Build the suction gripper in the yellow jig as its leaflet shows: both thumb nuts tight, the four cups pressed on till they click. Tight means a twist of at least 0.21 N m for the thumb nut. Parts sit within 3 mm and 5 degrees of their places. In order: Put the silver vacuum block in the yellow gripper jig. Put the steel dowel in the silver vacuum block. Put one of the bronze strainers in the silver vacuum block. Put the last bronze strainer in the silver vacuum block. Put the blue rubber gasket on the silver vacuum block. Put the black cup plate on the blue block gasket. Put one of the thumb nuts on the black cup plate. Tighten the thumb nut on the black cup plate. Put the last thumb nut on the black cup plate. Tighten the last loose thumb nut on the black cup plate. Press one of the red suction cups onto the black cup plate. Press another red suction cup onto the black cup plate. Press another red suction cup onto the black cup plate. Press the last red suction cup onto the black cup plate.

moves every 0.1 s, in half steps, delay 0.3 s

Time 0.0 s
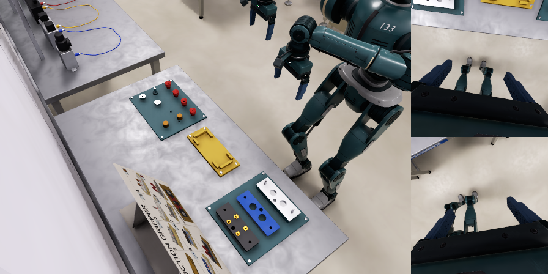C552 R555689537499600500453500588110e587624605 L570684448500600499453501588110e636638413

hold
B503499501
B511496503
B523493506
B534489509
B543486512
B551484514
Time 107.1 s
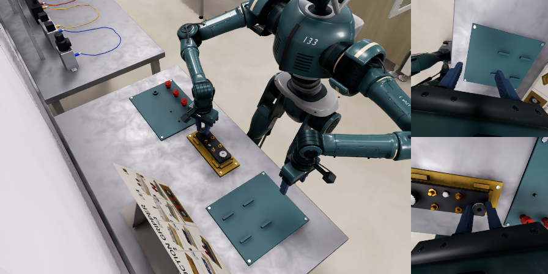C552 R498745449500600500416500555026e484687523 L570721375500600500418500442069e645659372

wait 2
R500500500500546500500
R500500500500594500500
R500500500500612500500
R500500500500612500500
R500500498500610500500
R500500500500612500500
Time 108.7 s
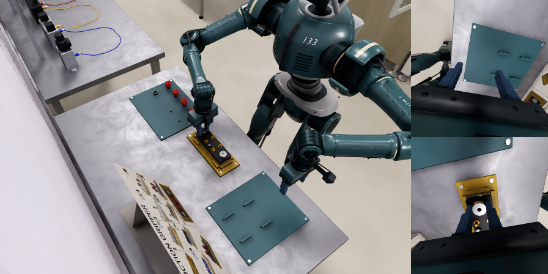C552 R498745449500600500585500552026e487695523 L570721375500600500418500442069e645659372

R500500500500612500500
R500500500500612500500
R500500500500612500500
R500500500500612500500e508512498
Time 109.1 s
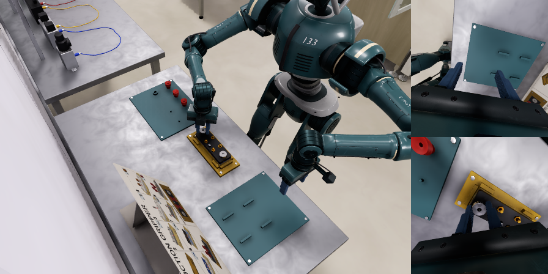C552 R498746449500600500596500472026e489700523 L570721375500600500418500442069e645659372

R500500500502610500500
R500500500502612500500e502502500
R500500500500612500500e500500500
R500500500500612500500e498496500
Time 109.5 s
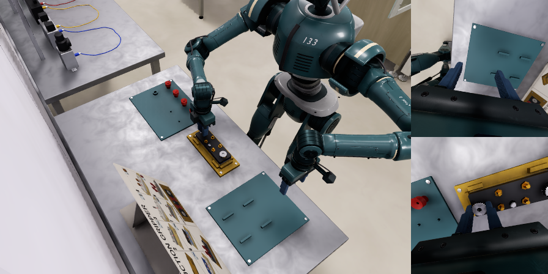C552 R498746449500600500543500410026e491704523 L570721375500600500418500442069e645659372

R500500500502612500500e500500500
R500500500502608500500
R500500498502584500500
R500500498500558500514
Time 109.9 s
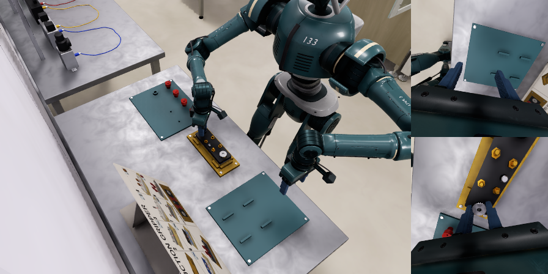C552 R498746449500600500462500407026e492704523 L570721375500600500418500442069e645659372

R500500498500530500509
hold
hold
R502500502500492500500
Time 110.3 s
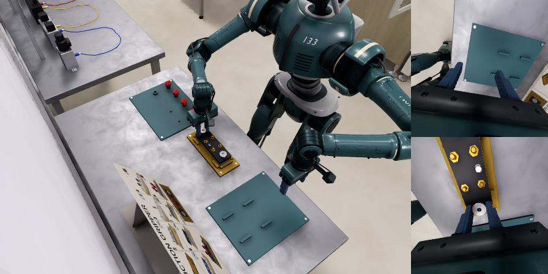C552 R498746449500600500415500448032e493707523 L570721375500600500418500442069e645659372

R502500500500452500500
R500500500500410500500
R498500500500390500500
R500500500500386500500
